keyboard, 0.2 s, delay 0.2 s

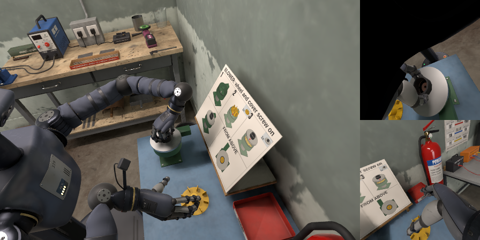R -66 575 282, 52 60 61, 78 -3 -63, 96, tips 15 -12 123, 21 106 124, 4 106 125, -13 107 122, -28 104 102. L -143 651 570, 0 100 0, 88 0 48, 46, tips 15 -18 124, 24 -79 125, 6 -79 125, -10 -41 64, -21 -39 58. Base. Camera 779, -8 70 71, 99 12 0

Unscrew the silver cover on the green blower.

L> q23 x18 thumb 0 -1 -1 index 0 0 -1 middle 0 1 -1
